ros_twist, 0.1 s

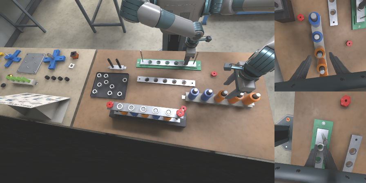R 393 87 52, 0 0 -100, 100 2 0, 22. L 638 282 159, 0 0 -100, -100 -1 0, 68. Base. Camera 964 -33 844, -36 -21 -91, -17 97 -16

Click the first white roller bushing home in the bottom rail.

right_twist: {linear: {x: 0.003, y: -0.001, z: -0.044}, angular: {x: 0.00, y: 0.00, z: 0.00}}
right_gripper: {position: 0.022}
left_twist: {linear: {x: 0.000, y: 0.000, z: 0.000}, angular: {x: 0.00, y: 0.00, z: 0.00}}
left_gripper: {position: 0.068}
cmd_vel: {linear: {x: 0.000, y: 0.000}, angular: {z: 0.00}}
